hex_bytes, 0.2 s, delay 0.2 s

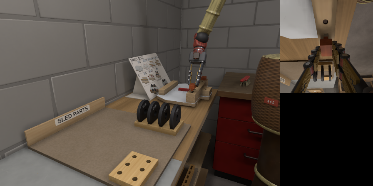R 298 254 1005, -24 87 -44, 88 0 -48, 29. Base. Camera 390, -1 29 96, 100 3 0

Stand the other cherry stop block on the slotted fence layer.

800800800800800800FF4800800800
